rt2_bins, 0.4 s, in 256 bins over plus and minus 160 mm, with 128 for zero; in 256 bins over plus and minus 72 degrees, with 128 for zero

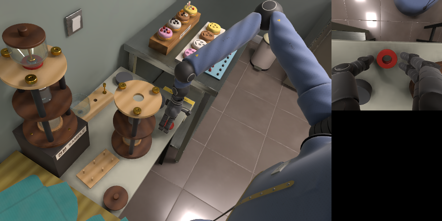R 631 -200 769, 0 1 -100, -17 99 1, 67, tips 0 -45 176, 15 44 178, -15 44 178. Camera 298 517 1816, 29 -56 -77, -75 -64 18

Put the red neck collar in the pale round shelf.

0 128 128 128 128 128 128 161 128 132 128 128 124 128 128 124 128
